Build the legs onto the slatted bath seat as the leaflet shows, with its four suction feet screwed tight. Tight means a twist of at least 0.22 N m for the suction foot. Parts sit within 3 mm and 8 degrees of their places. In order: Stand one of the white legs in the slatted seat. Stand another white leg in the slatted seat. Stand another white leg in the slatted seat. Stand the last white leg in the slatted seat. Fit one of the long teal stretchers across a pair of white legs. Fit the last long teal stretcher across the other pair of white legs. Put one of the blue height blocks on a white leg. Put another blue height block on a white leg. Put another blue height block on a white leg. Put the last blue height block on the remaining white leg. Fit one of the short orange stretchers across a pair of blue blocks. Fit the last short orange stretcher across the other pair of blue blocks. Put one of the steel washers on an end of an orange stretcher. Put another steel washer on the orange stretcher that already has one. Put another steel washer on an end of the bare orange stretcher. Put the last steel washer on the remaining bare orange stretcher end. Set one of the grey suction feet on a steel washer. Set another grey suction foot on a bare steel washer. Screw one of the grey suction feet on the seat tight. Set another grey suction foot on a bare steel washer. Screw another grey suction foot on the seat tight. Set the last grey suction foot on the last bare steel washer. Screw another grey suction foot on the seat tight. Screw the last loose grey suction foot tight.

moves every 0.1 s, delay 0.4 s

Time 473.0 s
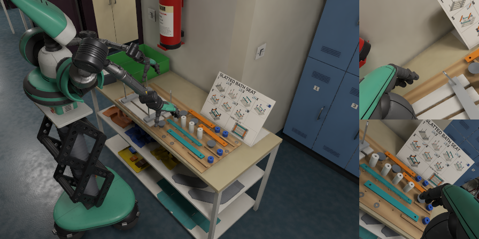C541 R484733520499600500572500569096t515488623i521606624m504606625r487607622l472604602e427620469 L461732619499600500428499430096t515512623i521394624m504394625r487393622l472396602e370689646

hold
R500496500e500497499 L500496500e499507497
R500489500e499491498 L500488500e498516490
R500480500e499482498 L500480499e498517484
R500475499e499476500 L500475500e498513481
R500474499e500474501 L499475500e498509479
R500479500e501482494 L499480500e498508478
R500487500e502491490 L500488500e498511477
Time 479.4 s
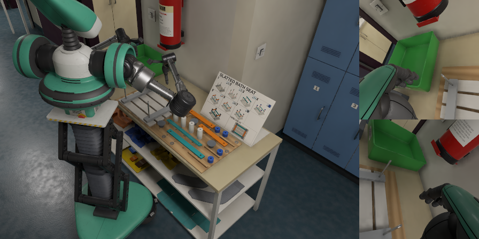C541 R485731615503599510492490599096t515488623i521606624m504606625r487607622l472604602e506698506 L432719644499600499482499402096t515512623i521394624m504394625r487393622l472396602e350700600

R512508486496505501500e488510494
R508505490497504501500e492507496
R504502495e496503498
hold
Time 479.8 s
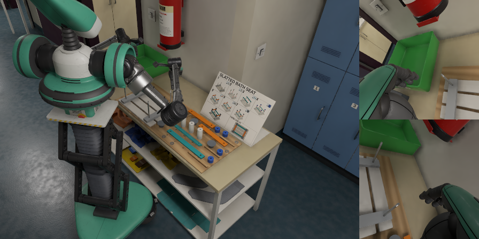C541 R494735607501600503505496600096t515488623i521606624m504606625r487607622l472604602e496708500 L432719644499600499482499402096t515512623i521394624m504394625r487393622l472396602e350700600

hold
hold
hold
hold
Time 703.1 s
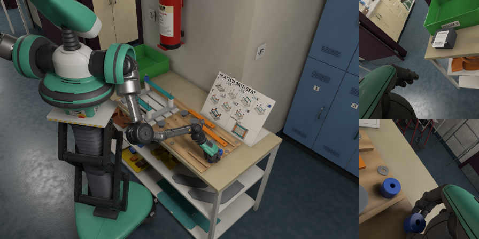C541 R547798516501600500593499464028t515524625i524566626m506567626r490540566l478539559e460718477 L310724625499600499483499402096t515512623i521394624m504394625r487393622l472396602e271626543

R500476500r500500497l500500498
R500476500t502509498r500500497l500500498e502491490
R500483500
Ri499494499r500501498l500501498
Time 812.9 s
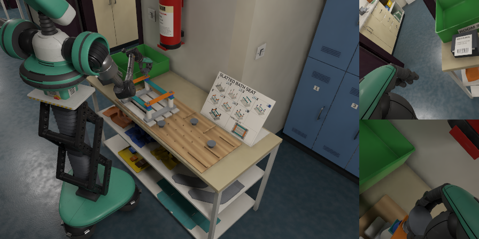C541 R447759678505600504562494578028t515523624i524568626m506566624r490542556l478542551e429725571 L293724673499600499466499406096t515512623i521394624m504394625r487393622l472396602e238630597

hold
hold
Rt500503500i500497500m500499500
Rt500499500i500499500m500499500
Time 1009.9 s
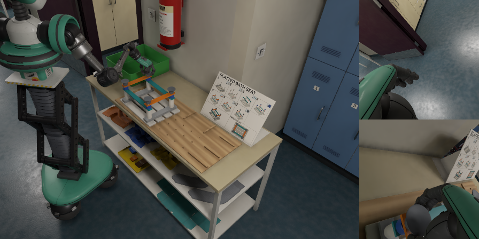C541 R449763678500600501599500490039t513520624i525575625m506574624r490542556l478541551e402722597 L225724700499600499486499401096t515512623i521394624m504394625r487393622l472396602e186630614

R500499500r500500502l500500504
R500490498r500500502
R501480495500499500500m500501500r500500502e507494494
R502481490500492500500r500500502
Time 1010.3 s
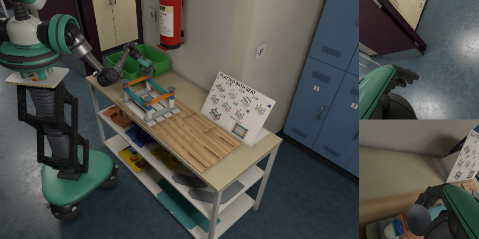C541 R449763678500600501599500490062t515508624i524586625m506585625r490540562l479539557e402722597 L225724700499600499486499401096t515512623i521394624m504394625r487393622l472396602e186630614

R503488486500485500500m500501500r500500502
R502495482500481500500
R502496480500481500500
R502498479500481500500
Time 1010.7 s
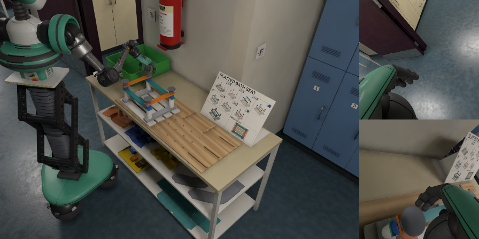C541 R449757676500600501600500494063t515508624i524586625m506585625r490540565l479539560e404720594 L225724700499600499486499401096t515512623i521394624m504394625r487393622l472396602e186629614

R503498480500480500500
R503499479500480500500
R503499479500481500500
R503499479500481500500
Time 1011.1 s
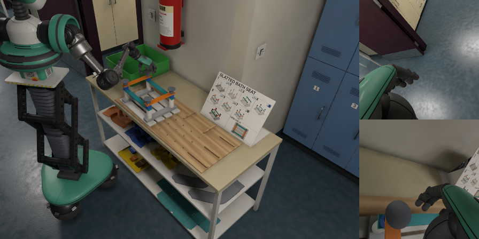C541 R450756669500600501598500517063t515508624i524586625m506586625r490540566l479539560e406717583 L225724700499600499486499401096t515512623i521394624m504394625r487393622l472396602e186630614

R503498479500480500500
R503498479500480500500
R503498479500481500500
R503499479500481500500
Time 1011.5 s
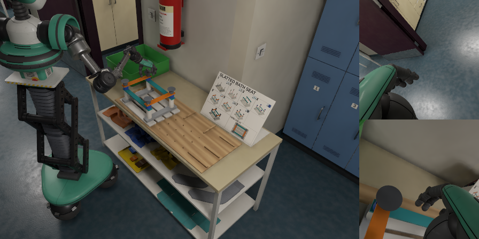C541 R451755661500600501590499544063t515508624i524586625m506586625r490540566l479539560e405712568 L225724700499600499486499401096t515512623i521394624m504394625r487393622l472396602e186630614

R502499479500481500500e495482478
R502499479500480500500e490491483
R503498479500480500500e485500487
R503499479500480500500e484505491
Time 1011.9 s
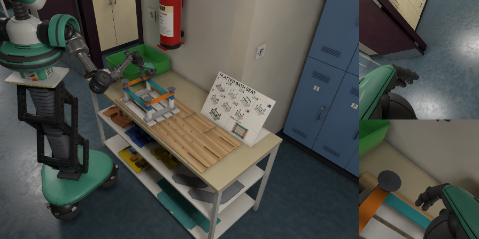C541 R452755651501600501571499570063t515508624i524586625m506586625r490540566l479539560e403702554 L225724700499600499486499401096t515512623i521394624m504394625r487393622l472396602e186630614

R502499479500481500500e485507494
R502499479500480500500e486510498
R502499479500480500500e488511501
R502499479500480500500e494504500
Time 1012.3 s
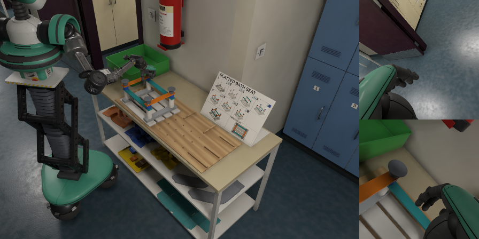C541 R452754644501600501552499585063t515508624i524586625m506586625r490540566l479539560e399700550 L225724700499600499486499401096t515512623i521394624m504394625r487393622l472396602e186630614

R502499479499480500500e498502501
R502498479499480501500e499504504
R502499479500480501500e502502503
R502499479500480500500
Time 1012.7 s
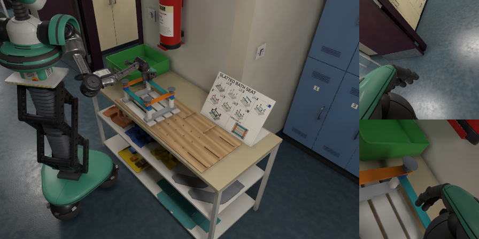C541 R453754635501600501527499596063t515508624i524586625m506586625r490540566l479539560e393704548 L225724700499600499486499401096t515512623i521394624m504394625r487393622l472396602e186630614

R502499479499480500500
R503498479499480500500
R503498479499480500500
R503498479500481500500e509496503
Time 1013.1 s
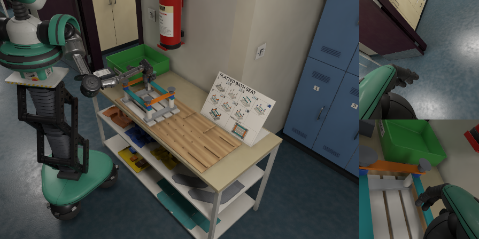C541 R454753627501600501499499600063t515508624i524586625m506586625r490540566l479539560e393705549 L225724700499600499486499401096t515512623i521394624m504394625r487393622l472396602e186629614

R502499479500481501500e506502507
R502499480500480501500e508502508
R502498480499480500500
R502499479499480500500
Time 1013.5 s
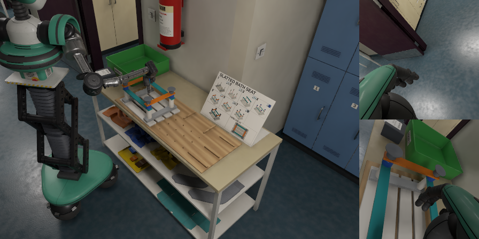C541 R455752617501600501468500595063t515508624i524586625m506586625r490540566l479539560e397701549 L225724700499600499486499401096t515512623i521394624m504394625r487393622l472396602e186630614

R502498479499480500500
R502499479499481500500
R502500481499482500500
R502505485500486501500
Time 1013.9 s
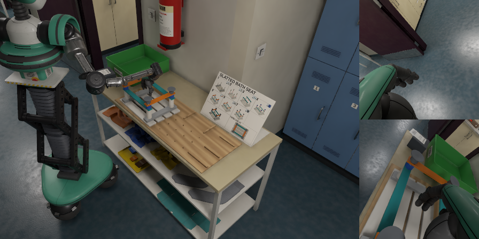C541 R455752608501600501443500582063t515508624i524586625m506586625r490540566l479539560e400701550 L225724700499600499486499401096t515512623i521394624m504394625r487393622l472396602e186630614

R501509491500491500500
R500508496499496500500
hold
hold
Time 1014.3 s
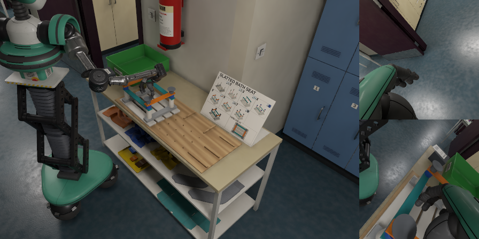C541 R456752601501600500425500567063t515508624i524586625m506586625r490540566l479539560e403698551 L225724700499600499486499401096t515512623i521394624m504394625r487393622l472396602e186630614

R500499500
hold
hold
R500507500501500500500
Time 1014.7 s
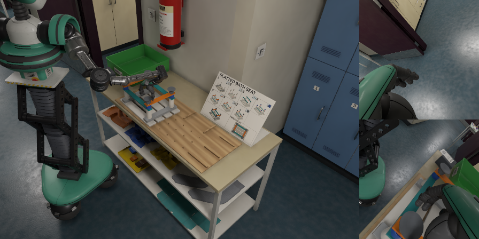C541 R456755599500600500422500562063t515508624i524586625m506586625r490540566l479539560e404697551 L225724700499600499486499401096t515512623i521394624m504394625r487393622l472396602e186630614

R500515501
R499519500
R500517501
R500510500
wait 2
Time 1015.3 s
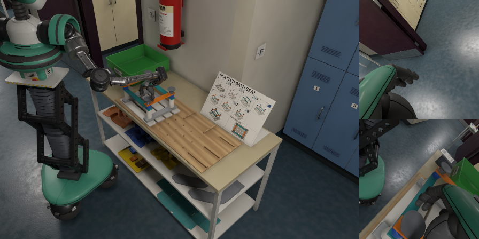C541 R456758600500600501422500562063t515508624i524586625m506586625r490540566l479539560e404699552 L225724700499600499486499401096t515512623i521394624m504394625r487393622l472396602e186630614

hold
Rt500506500i500494500m500495500
R500500500500496499500
R500500500500478499500t500506500i500494500m500495500
R500500500499462500500t500500501i499500500m500499500
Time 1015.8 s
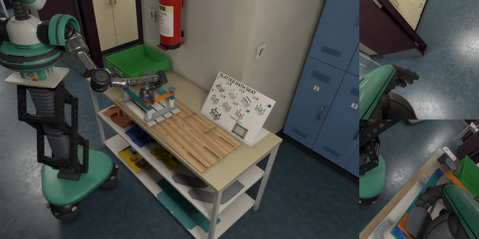C541 R456762600500600501422500562063t515508624i524586625m506586625r490540566l479539560e404699553 L225724700499600499486499401096t515512623i521394624m504394625r487393622l472396602e186630614

R501499500499469501500t500505500i499497500m500498500r500500499
Rt500501500i500498500r499500500
R500500500500498500500t500504499m500498500r499500500
Rt500511499i500494500m500493499r500500498l500500498
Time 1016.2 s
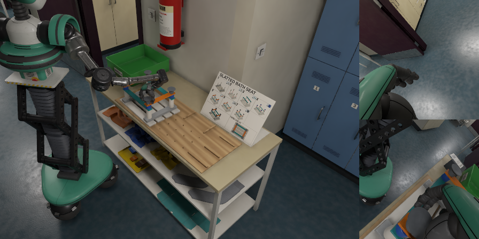C541 R456762599501600501411501546051t515514624i524580625m506581625r490540566l479539560e406698554 L225724700499600499486499401096t515512623i521394624m504394625r487393622l472396602e186630614

Rt500503500i500497500m500496500r501500500l501500500
Rt500506500i500493500m500492500
Rt500498501i500493501m500493501l500500501
Rt500504500i500499500m500499500
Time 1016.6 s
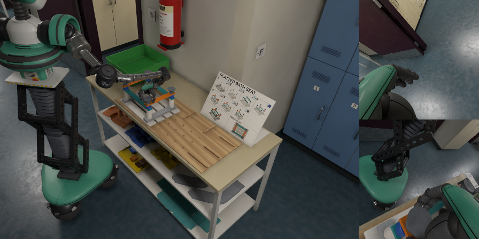C541 R456762600501600500404501528047t515517624i524578625m506579625r489540566l479539560e411696557 L225724700499600499486499401096t515512623i521394624m504394625r487393622l472396602e186630614

R499499500t501511498i499498499m500499499r499500498l500500498
Rt501514497i499498498r500500497
R499500500500503500500t501510498i500498499l501500497
R499499501500523500500t501510498i500498500r500500497e488505490
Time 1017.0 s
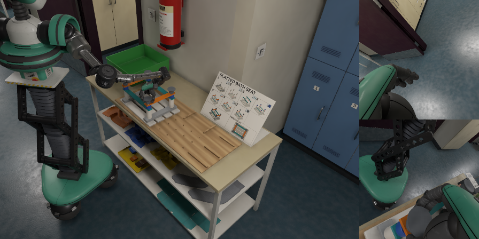C541 R456762600501600500404501528035t515519625i524570626m506570625r491540566l479539559e411696557 L225724700499600499486499401096t515512623i521394624m504394625r487393622l472396602e186630614

R498499501500544500500t501511498i500497500m500498499r500500497l501501498
R497499500500556500500t501513497i499495499m500497499l500500498
R498499500500559499500t502514497i499494499r500500497l500500498
R499499501501559499500l500500498
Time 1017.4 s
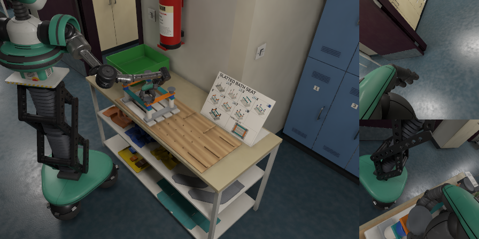C541 R457762599501600500405501532031t515523624i523570624m506570624r491540563l479539557e411696557 L225724700499600499486499401096t515512623i521394624m504394625r487393622l472396602e186630614

R499498502501559499500t503517496i499491499m500495499r500501497l500501498
R499498502500559500500i499491498l500501498
R500498502500559500500l500501498
R500499501500559499500i499491498r499501499
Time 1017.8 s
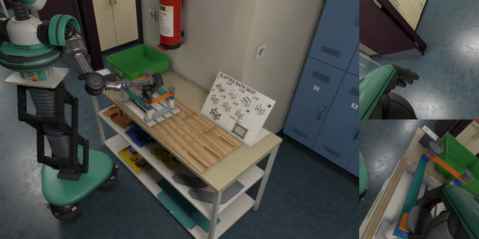C541 R457762599501600499454501589029t514525623i523569624m506568623r491540559l479540554e398702550 L225724699499600499486499401096t515512623i521394624m504394625r487393622l472396602e186630614

R500498501500559498500l500501499
R501498501500558499500t502517496r499501499
R501499501500557499500e468521523
R502498500500556499500e481515518
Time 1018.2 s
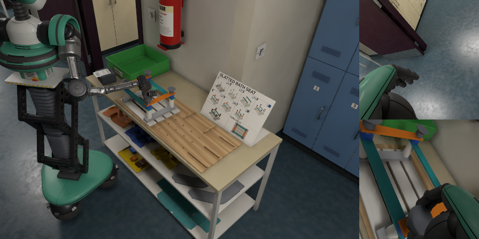C541 R456762599500600499543501590028t515525623i523568624m507567623r490541557l478541552e372710545 L225724700499600499486499401096t515512623i521394624m504394625r487393622l472396602e186630614

R502498500499556499500r500502499e497509512
R502498499499557500500e514507508
R503498498499558500500e530506508
R503498498499559500500e543504508
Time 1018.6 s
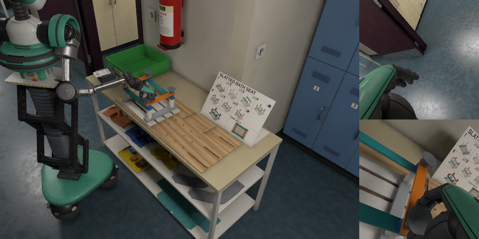C541 R456762599500600500591500541028t515525623i524569625m507567624r490542556l478542551e360716551 L225724700499600499486499401096t515512623i521394624m504394625r487393622l472396602e186630614

R503498497499560499500e549504515
R503498496499560500500e542513533
R502498496499558500500t501515497i499493499e531520548
R501498497499541501500t501507499i500498500m500499500
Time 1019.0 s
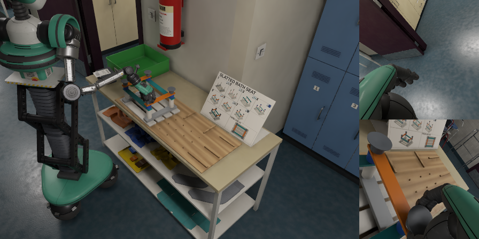C541 R456762600500600501593500464028t516525624i524568624m507567624r490543556l478542551e363719555 L225724700499600499486499401096t515512623i521394624m504394625r487393622l472396602e186630614

R500498497499519501500t500501500i500501500m500501500
Rt501500500i500501500m500502500
Rt501500500i500502500m500503500
Rt500500499i500503500m500503500
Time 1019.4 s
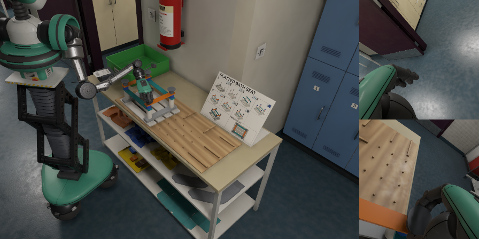C541 R457762599502600501539500408028t515524624i524568625m507566623r490543556l478542551e379724567 L225724700499600499486499401096t515512623i521394624m504394625r487393622l472396602e186630614

Rt500499499i500505500m500505500
Rt499498500i500506500m500507501r500499502l500500503
Rt499497500m500507501r500498506l500499504
Ri500503500m500505501r500498504l501497504
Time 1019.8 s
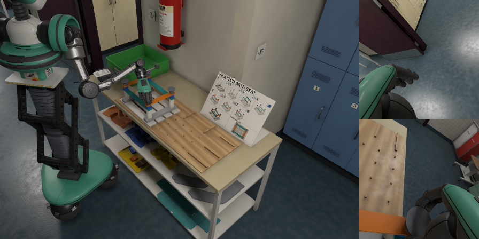C541 R456762599501600500531500405035t516519624i524570625m507569624r490543556l478542551e381726571 L225724700499600499486499401096t515512623i521394624m504394625r487393622l472396602e186630614

R500499500500499500500t499498501r500498506l501498505
R500499500500483500500r500499505l500500503
R501500500500463500500t500501500l500500503
R501500499500451500500i500501501r500500502e488468442
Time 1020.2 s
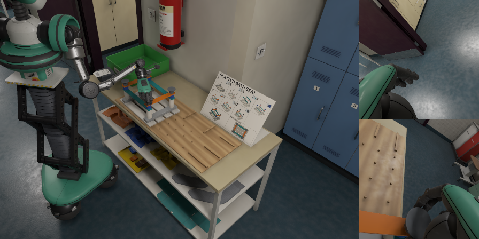C541 R457762598501600500531500405045t516516624i524576625m507576624r490542559l478541554e381726571 L225724700499600499486499401096t515512623i521394624m504394625r487393622l472396602e186630614

R500499499500447500500r500500501e492457437
R499499499500446501500r500500501l501500501
R499500500501446501500
R500499501501447500500
